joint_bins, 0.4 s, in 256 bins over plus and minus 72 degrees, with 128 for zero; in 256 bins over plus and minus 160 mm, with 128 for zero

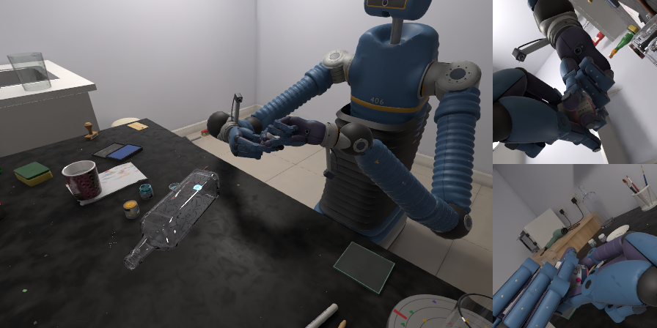R joints 73 22 -39 83 112 -45 32, 872 55 157, -39 92 -6, 92 39 9, 1, tips 12 34 145, 18 62 139, 6 38 67, -10 36 57. L joints 58 20 -26 109 43 -33 -87, 910 61 188, 99 -8 14, 10 99 -11, 0, tips 17 -31 146, 16 -52 137, 7 -39 67, -10 -36 58. Torso joints 136. Camera 1340 444 459, -59 -63 -50, -72 69 -1

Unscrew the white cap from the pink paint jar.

128 128 128 128 128 128 128 0 128 128 128 128 128 128 128 128 128 128 128 128 124 120 133 129 115 124 134 1 128 128 128 128 128 128 128 128 128 128 128 128 128
